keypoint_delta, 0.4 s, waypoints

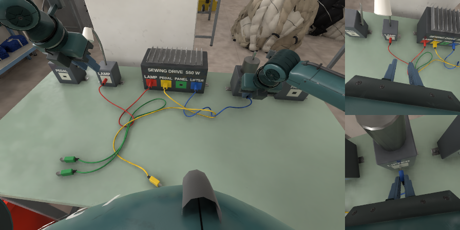R 276 406 465, 5 87 49, 99 1 -11, 11. L -238 263 424, 14 86 49, 97 0 -26, 30. Base. Head 7 48. Camera 1274, 0 74 67, 100 0 0

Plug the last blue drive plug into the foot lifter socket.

R503499506512500499489500501 L500500500 B500500500
